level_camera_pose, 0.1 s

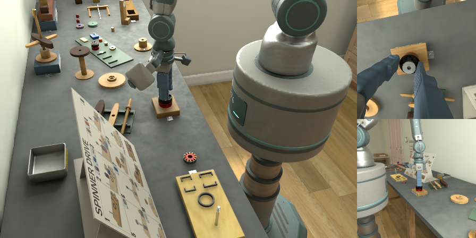R -36 634 892, 1 100 0, -20 0 -98, 38. Base. Camera 704, 1 64 77, 100 -2 0
R491658473501600500480500402038 B500500500

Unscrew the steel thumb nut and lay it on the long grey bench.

R489659474501600500434500425038
